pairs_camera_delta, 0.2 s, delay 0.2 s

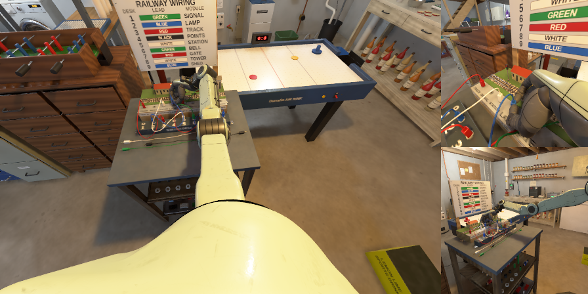R -256 -243 893, -52 71 47, -52 -70 48, 0, tips 23 42 128, 24 68 131, 8 55 75, -13 52 67. Base. Camera 668, 0 -58 -81

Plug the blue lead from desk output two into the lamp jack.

position x=+0 y=+2 z=+2 rotation rx=-0.1 ry=+0.0 rz=-0.1 grip=-1 thumb thumb_x=+2 thumb_y=+16 thumb_z=-8 index index_x=+4 index_y=-17 index_z=-11 middle middle_x=+0 middle_y=+0 middle_z=+0 ring ring_x=+0 ring_y=+0 ring_z=-1 | base forward=+0 left=+0 turn_left=+0.0
